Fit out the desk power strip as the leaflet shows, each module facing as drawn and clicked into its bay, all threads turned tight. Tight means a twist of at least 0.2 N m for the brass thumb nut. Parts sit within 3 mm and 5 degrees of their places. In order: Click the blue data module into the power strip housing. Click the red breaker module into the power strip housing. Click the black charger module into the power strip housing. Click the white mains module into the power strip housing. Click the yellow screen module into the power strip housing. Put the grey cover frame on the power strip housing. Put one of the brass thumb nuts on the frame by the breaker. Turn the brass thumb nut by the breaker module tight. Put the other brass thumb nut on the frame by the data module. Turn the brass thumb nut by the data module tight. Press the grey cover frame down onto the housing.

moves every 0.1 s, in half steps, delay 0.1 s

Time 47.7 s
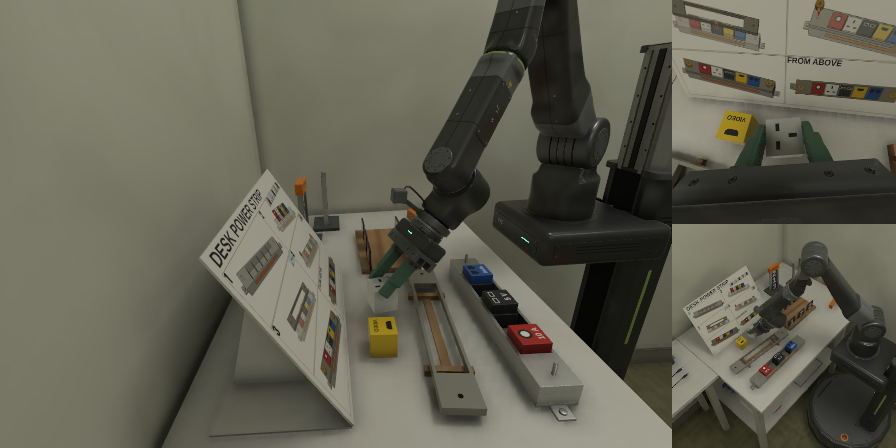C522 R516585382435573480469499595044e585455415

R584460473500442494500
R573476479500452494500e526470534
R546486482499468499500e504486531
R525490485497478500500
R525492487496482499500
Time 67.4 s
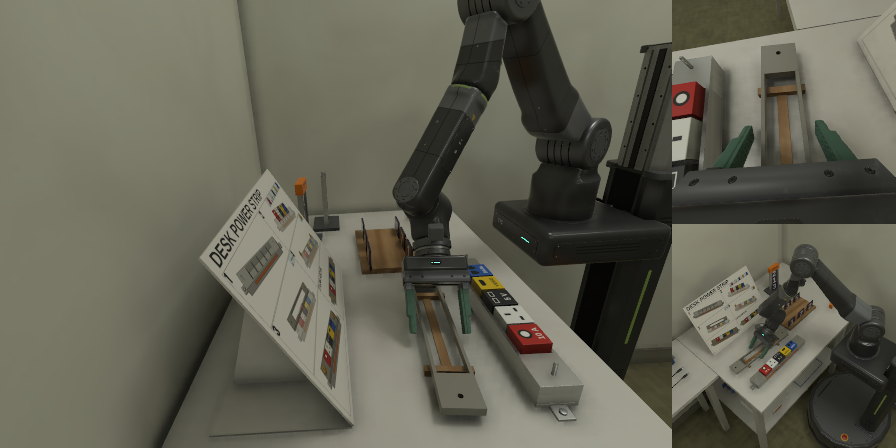C522 R538601364495574433400501507072e569468415

hold
hold
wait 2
R501492501
R501484501
R503468503
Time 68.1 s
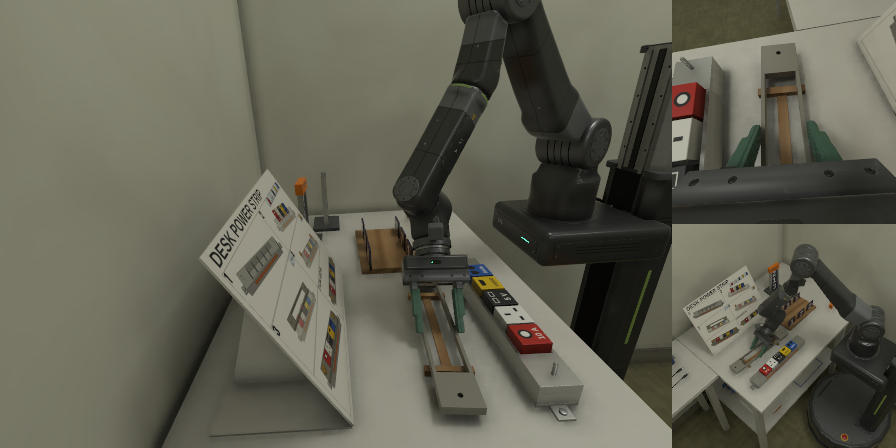C522 R538600364495574433400501507057e570467416

R509454502500498500500
R530440506501496501500
R554436509500494503500
R581442514499494501500
R597454518500492500500
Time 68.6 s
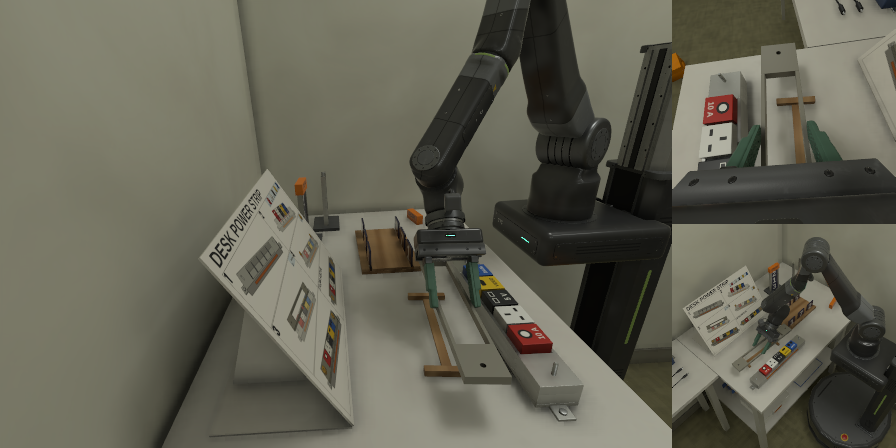C522 R548586366497574433400499504057e583454420

R601472519500490500500
R593490517500492500500
R564512512499494499500
R534526507
R513524504
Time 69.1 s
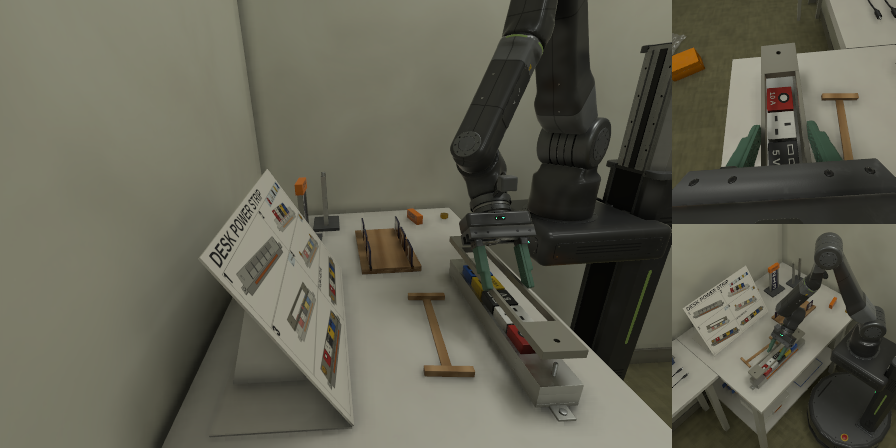C522 R568585369501574433400499498057e589450421

R504514501
hold
R501502501
hold
hold
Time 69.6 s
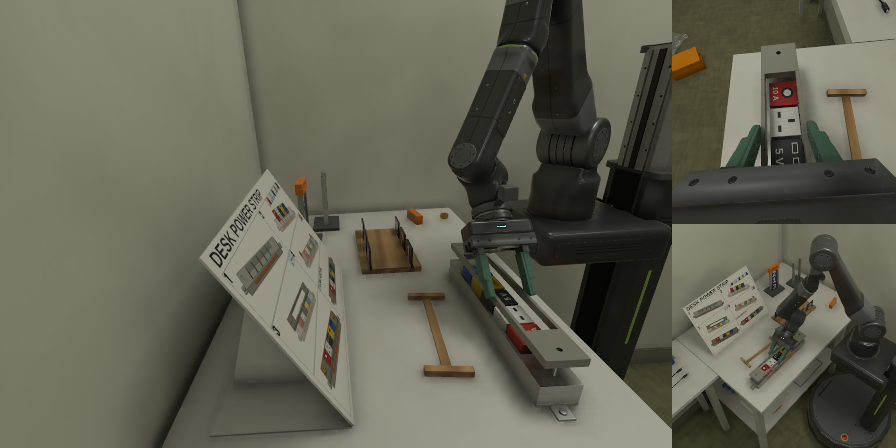C522 R568587369501574433400500498057e587452420

R500498500503500500500
R499500499
hold
R501504501501500499500
R501506501
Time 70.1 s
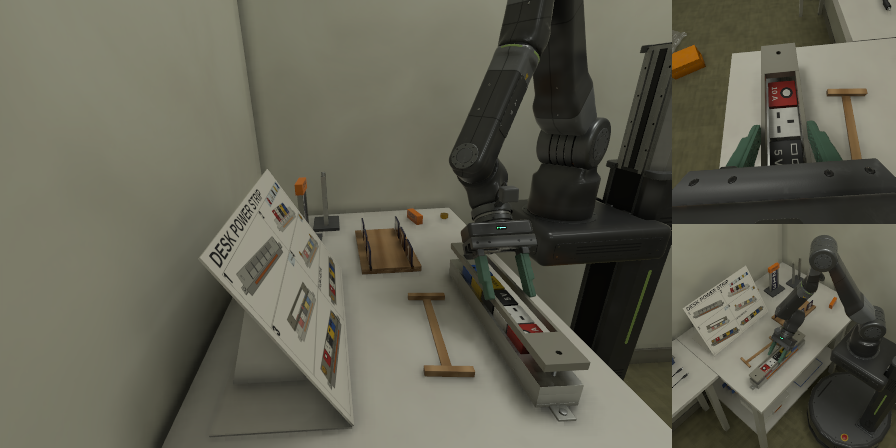C522 R568588369501575434400500498057e587452419

R501510501
R500514503
R500516503
R501518501
R501518501499500501500
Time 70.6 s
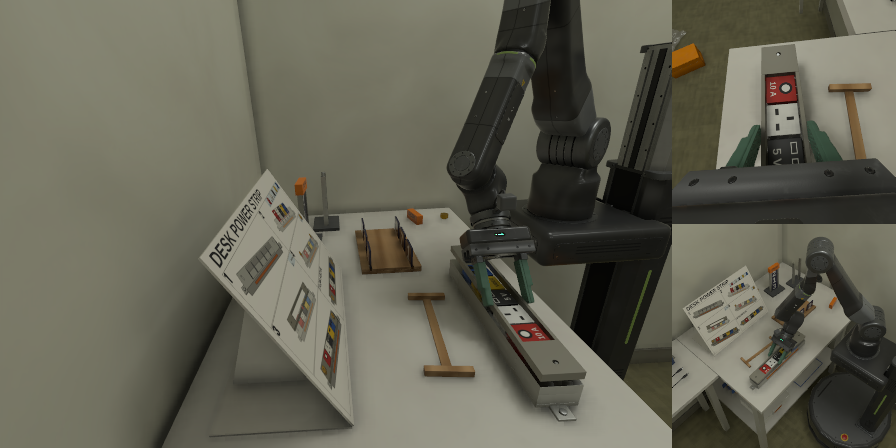C522 R568591368502576435400501498058e584455417

R501520501
R501526501
R501524501
R501516501
hold
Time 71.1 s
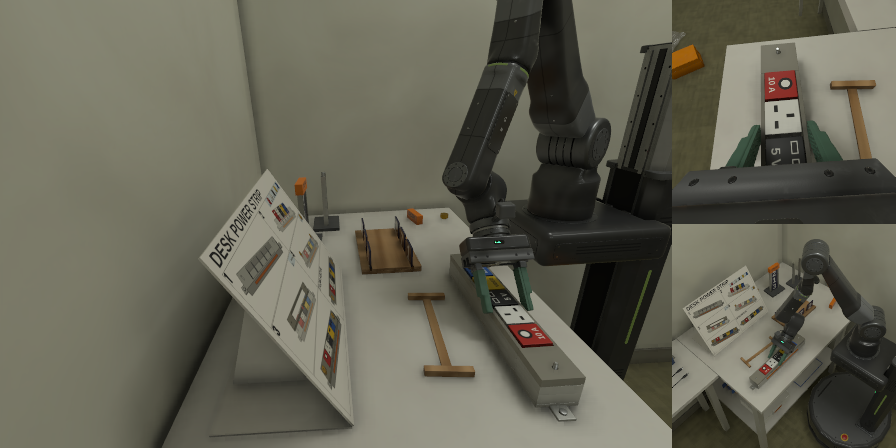C522 R568594368501575434400500499057e581457416

R501496501
hold
hold
R501498501500500500521
hold
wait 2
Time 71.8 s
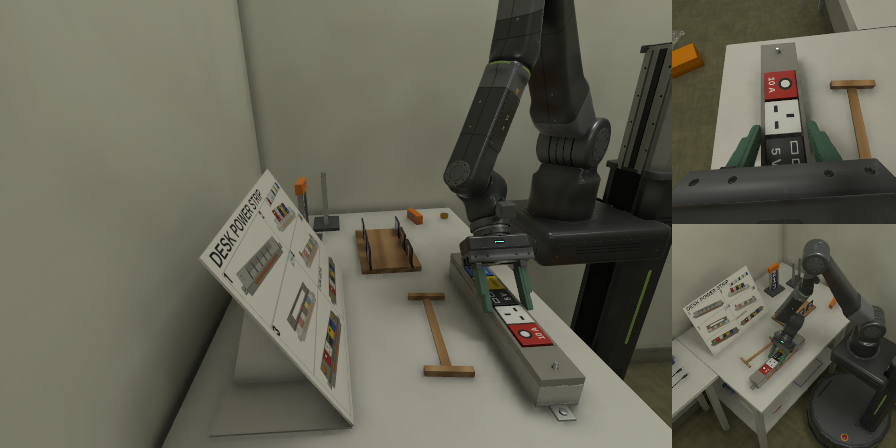C522 R568594368501575434400501499057e582457416

hold
hold
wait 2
R503492503
R502484504
R499466504
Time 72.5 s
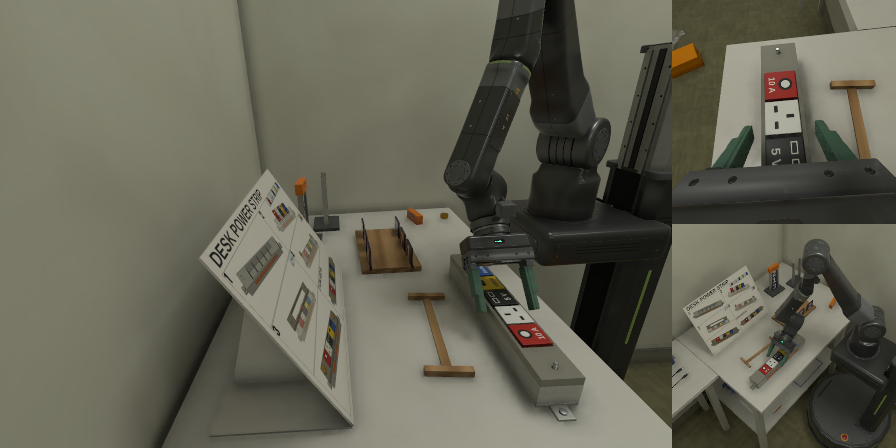C522 R568593368501575434400501499078e583456417

R493450507500498500500
R469442526500496500500
R441442547501494501468
R417452565504494501500
R406464574506492500500
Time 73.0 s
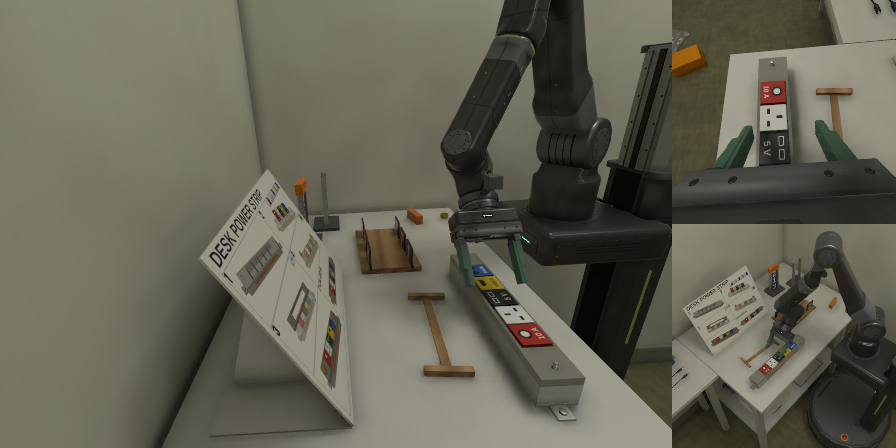C522 R559580375503576435400500495078e589448427

R402470581507492498500
R404472583508492500500
R407472585511492499500
R407474585513494501500
R407472588513494501500
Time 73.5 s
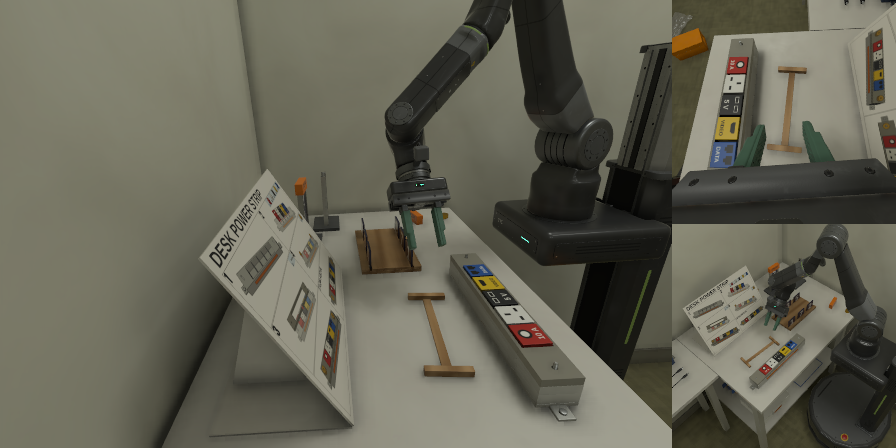C522 R534572397509580441401502488046e583449438

R407472588514496499500
R408470590514496499500
R411470589514496499500
R413470591516498501500
R411470589516500501500
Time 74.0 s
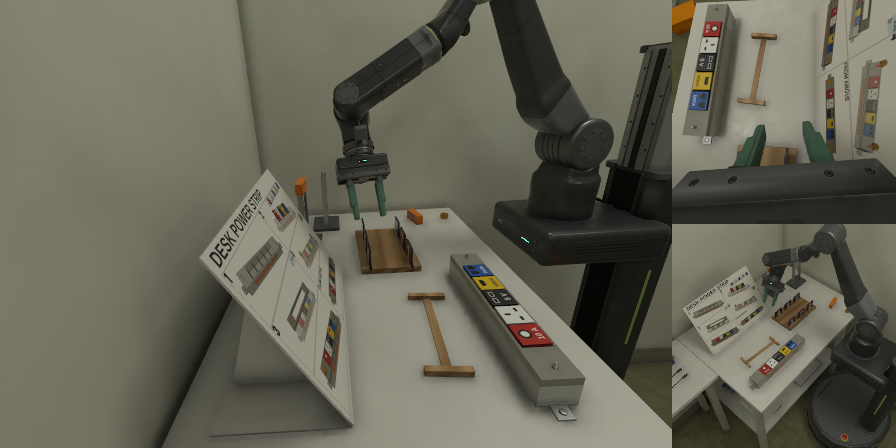C522 R509564421512587452401505485046e573454446

R412470585516500501500
R413474578514500502500
R420480562513500504500
R426488546512500505500
R426494531510498507500
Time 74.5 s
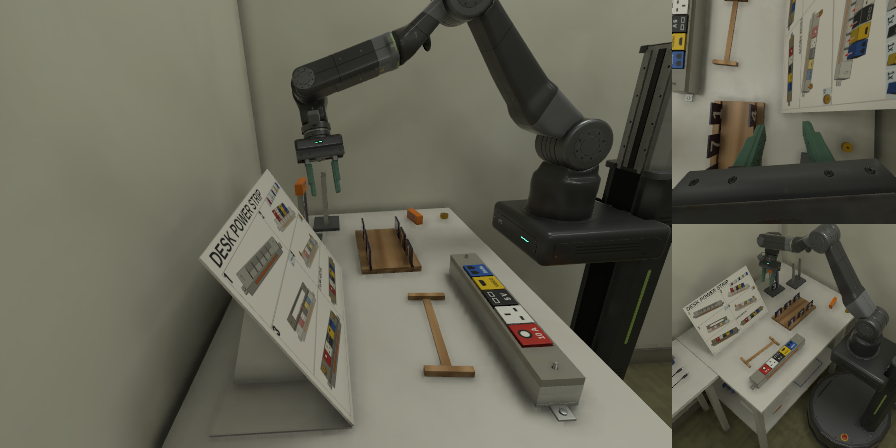C522 R486558441510593464401505485046e562464452

R425500521509498508500
R419512515509498508500
R413524513507498507500
R418544510503498506500
R430560509
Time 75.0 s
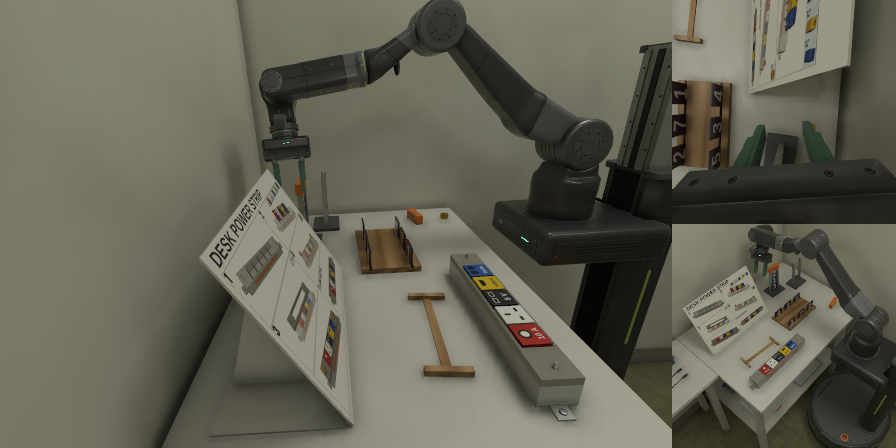C522 R464561446506595471401501483046e548482452

R447562508500500503500
R459556509
R476548508
R485544508
R492542506
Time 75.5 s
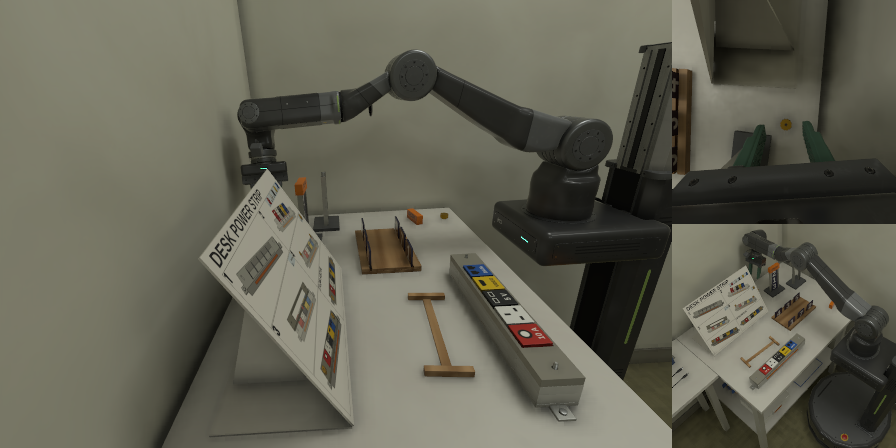C522 R452576448505596471401500483046e539500453

R497544506
R502544504
R503542503
R504540501
R504536501
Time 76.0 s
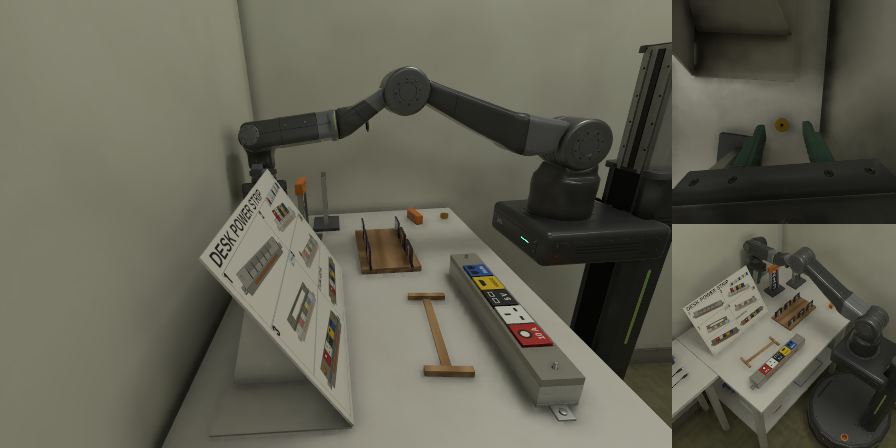C522 R451588449505596471401500483046e537506453

R503526500
R503514500
R503506500
hold
hold
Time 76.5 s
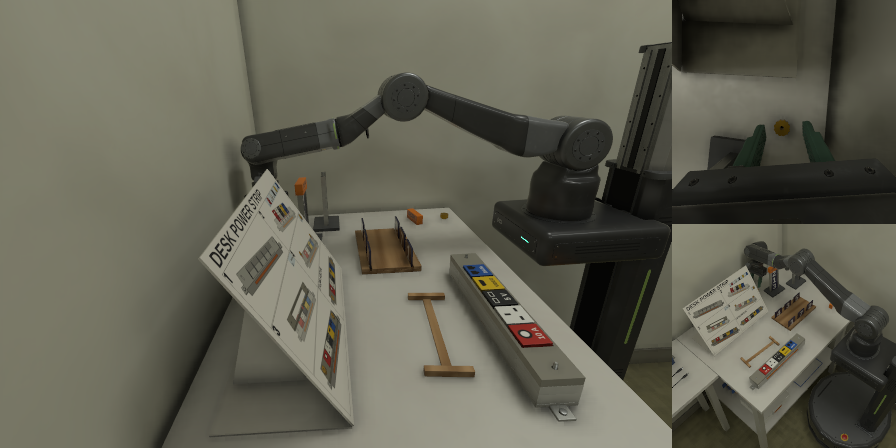C522 R451594449505596471401500483046e536508453

hold
hold
hold
R503498497
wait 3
R504504501
R506514500
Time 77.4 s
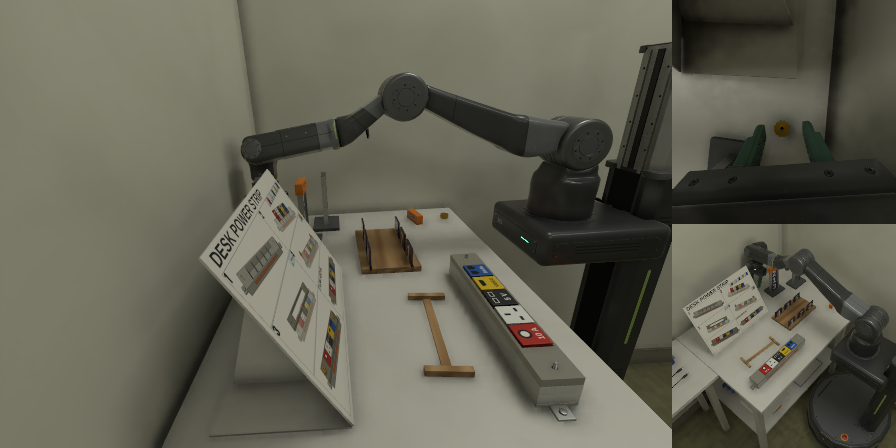C522 R451594449505596471401500483046e536507453

R506530500
R506540500
R506540500
R506530500
R503518500
